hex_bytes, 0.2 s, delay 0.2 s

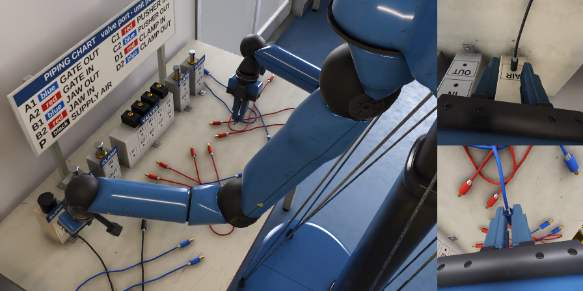R 102 943 943, -12 95 -28, 91 -1 -41, 12. L -305 941 539, -27 94 20, -59 0 -81, 34. Base. Camera 1030, 3 76 65, 100 -4 0

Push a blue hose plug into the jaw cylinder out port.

7BB68C80194E7E6BFEEE18EC6967B595C819BF1A307FB7FF802
